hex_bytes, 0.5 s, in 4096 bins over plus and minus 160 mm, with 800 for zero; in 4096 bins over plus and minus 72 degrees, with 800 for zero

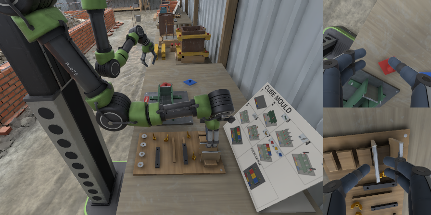R 171 557 485, 0 99 -11, -1 -11 -99, 23, tips 0 -21 145, 12 19 146, -12 20 146. L -115 487 1186, 0 100 0, 88 0 48, 39, tips 0 29 145, 12 -27 147, -12 -28 147. Base. Camera 1500, -3 60 80, 100 6 0

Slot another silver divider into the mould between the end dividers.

7FE7FF869800800800EAD80083D8008007B48008007B4800800800800800800800B05800800800800800800800800800800800800
